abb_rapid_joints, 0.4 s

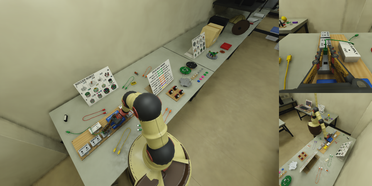R joints 15 38 87 37 -110 -75 -164, 486 139 76, 1 94 -35, 100 0 4, 14. Torso joints 365. Base. Camera 28 137 1089, 44 -42 -79, -69 -72 0
MoveAbsJ [14.9,37.7,86.8,37.1,-109.8,-75.1,-163.9], vmax, fine, tool0;
g_MoveTo 14.1;
Set_torso [365.3];
Set_base [0.0,0.0,0.0];

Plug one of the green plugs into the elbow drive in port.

MoveAbsJ [14.4,37.3,85.8,39.2,-109.7,-73.3,-164.0], vmax, fine, tool0;
g_MoveTo 0.0;
